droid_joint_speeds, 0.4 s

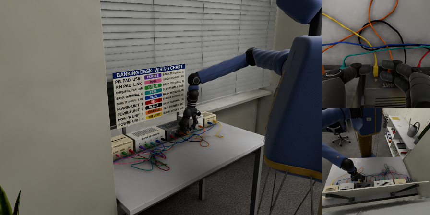R joints 92 64 -111 104 -65 -4 62, 707 -474 47, 9 7 -99, 40 91 10, 20, tips 0 -22 158, 15 20 160, -15 21 160. Torso joints 745. Camera 118 1081 721, 44 -85 -29, -89 -45 -2

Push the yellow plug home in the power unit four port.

[-0.06, -0.02, 0.00, -0.03, 0.05, -0.03, -0.01, 0.87, 0.000, 0.000, 0.000, 0.000, 0.000, 0.000, 0.000, 0.000, 0.000, 0.000]
